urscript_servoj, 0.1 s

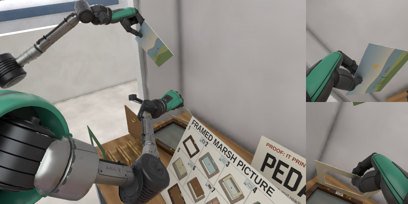R joints 42 23 -46 75 -23 -46 83, 705 -164 188, 64 3 -77, 74 -31 60, 0, tips 15 39 124, 24 51 125, 6 52 125, -10 42 56, -22 42 50. L joints 83 13 -53 73 44 -54 22, 663 -62 504, 49 -27 -83, -70 44 -56, 0, tips 15 -39 124, 24 -51 125, 6 -50 125, -10 -43 56, -22 -42 51. Torso joints 385. Base. Camera -153 -583 714, 76 46 -46, 48 -87 -8
servoj([0.7335, 0.3993, -0.8035, 1.3135, -0.4033, -0.7950, 1.4548]) # right
rq_move(255) # right
set_thumb([0.015, 0.039, 0.124]) # right
set_index([0.024, 0.051, 0.125]) # right
set_middle([0.006, 0.052, 0.125]) # right
set_ring([-0.010, 0.042, 0.056]) # right
set_little([-0.022, 0.042, 0.050]) # right
servoj([1.4528, 0.2213, -0.9295, 1.2801, 0.7684, -0.9345, 0.3892]) # left
rq_move(255) # left
set_thumb([0.015, -0.039, 0.124]) # left
set_index([0.024, -0.051, 0.125]) # left
set_middle([0.006, -0.050, 0.125]) # left
set_ring([-0.010, -0.043, 0.056]) # left
set_little([-0.022, -0.042, 0.051]) # left
set_torso([0.385])
set_base([0.000, 0.000, 0.0000])

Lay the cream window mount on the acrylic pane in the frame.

servoj([0.7195, 0.3760, -0.8022, 1.2577, -0.4633, -0.7579, 1.5042]) # right
rq_move(254) # right
set_thumb([0.016, 0.054, 0.118]) # right
set_index([0.022, 0.043, 0.122]) # right
set_middle([0.006, 0.045, 0.122]) # right
set_ring([-0.011, 0.043, 0.056]) # right
servoj([1.4531, 0.2217, -0.9289, 1.2818, 0.7688, -0.9354, 0.3900]) # left
set_thumb([0.015, -0.053, 0.119]) # left
set_index([0.022, -0.046, 0.123]) # left
set_middle([0.006, -0.042, 0.120]) # left
set_ring([-0.011, -0.042, 0.056]) # left
set_little([-0.021, -0.041, 0.052]) # left
set_base([0.000, 0.000, 0.0001])
